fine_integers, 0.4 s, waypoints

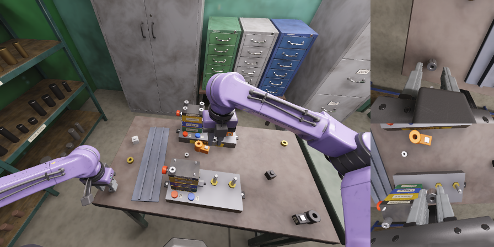R 446 -68 238, 0 -1 -100, 9 -100 1, 19. L 327 326 47, 0 0 -100, 5 -100 0, 37. Base. Camera 129 7 670, 67 5 -74, 8 -100 0
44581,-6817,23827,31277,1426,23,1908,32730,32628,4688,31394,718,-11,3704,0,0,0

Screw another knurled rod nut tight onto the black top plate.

39224,-1522,22045,30784,5982,-94,38,32706,32630,4678,31405,732,2,3704,1,0,1
